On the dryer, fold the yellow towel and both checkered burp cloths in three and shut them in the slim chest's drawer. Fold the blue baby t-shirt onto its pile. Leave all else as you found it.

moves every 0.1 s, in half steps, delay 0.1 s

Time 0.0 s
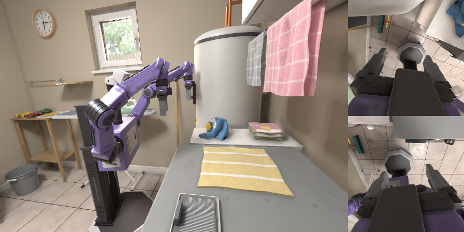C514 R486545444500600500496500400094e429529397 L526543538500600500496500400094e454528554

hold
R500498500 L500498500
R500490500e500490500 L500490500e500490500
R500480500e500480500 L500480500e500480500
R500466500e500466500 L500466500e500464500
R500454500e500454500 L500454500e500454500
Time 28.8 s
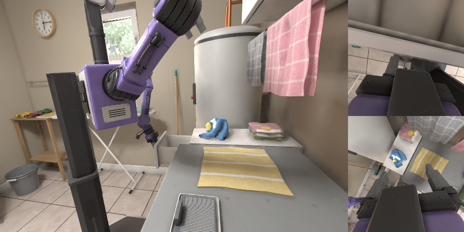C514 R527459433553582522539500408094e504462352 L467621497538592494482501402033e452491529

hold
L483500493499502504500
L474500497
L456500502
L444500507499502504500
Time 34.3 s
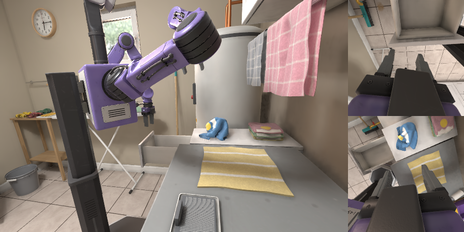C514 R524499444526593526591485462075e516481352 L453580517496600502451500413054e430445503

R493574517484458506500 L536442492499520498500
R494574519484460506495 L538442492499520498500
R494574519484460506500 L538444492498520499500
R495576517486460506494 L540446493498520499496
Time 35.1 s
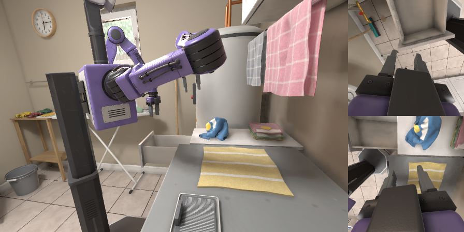C514 R523522449511598518599488506054e521487358 L465563515498600501434499425045e420439501

R495574517484460506500 L546454491499518498500e492494493
R495574517484460506495 L547458489498520499500e494496500
R496574515484460506500 L550462487498520499500e499500504
R496574515484460504495 L550464487498520499496e503502505
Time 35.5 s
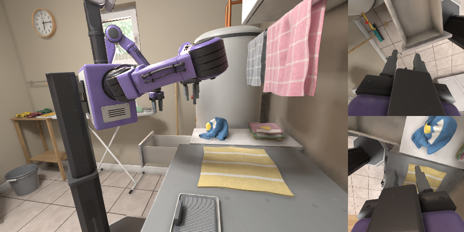C514 R522534452505599510595492530044e525491363 L472556513499600500426499433041e419438500

R496574515486458504500 L551466488499520498500e507504506
R496572515486460504497 L551468488499518498500e508504507
R496564513488464505500 L545474488501516498500e510506507
R499552512489472503500 L538480490500514500500e511506505
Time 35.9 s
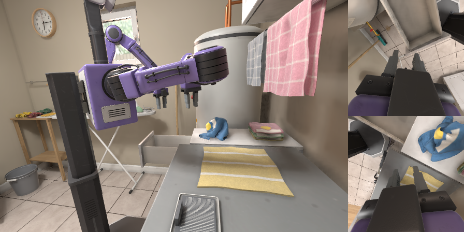C514 R521544454501600504588497548036e527495369 L479551512499600500420500439037e420438501

R498534508493482502500
L513494498
hold
hold
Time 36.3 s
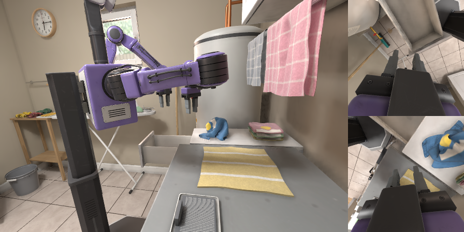C514 R521549455500600500583500556036e528497372 L483549511499600500418500443037e421439501

hold
hold
B500500498
B500500490
B500500478
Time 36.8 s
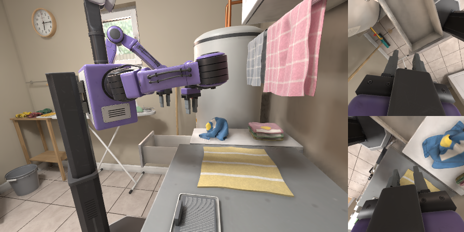C514 R521549454500600500583500555036e528497371 L484549510499600500417500445037e421439501

R501500498 L501500498 B500500464
R501500496 B500500453
B500500443
R501500496 L501500496 B500500434
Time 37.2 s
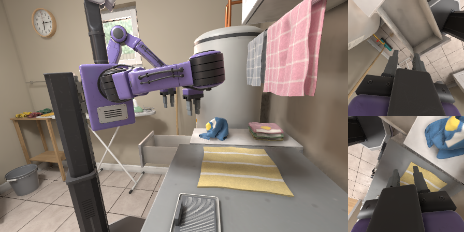C514 R524549438500600500590500543036e520497357 L494549499499600500410500456037e430439499

B500500426
B500500421
R499498498 L501498498 B500500417
B500500415
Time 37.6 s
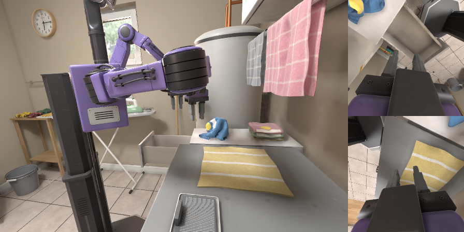C514 R523549416500600500597500526036e501497335 L506549481499600500403499474037e444439493

B500500414
B500500415
B500500419
B500500424
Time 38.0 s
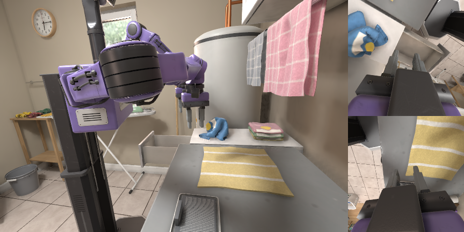C514 R516549390500600500600500502036e476497316 L515549457499600500400499498037e457439483

B500500432
B500500440
B500500451
R501500502 B500500461
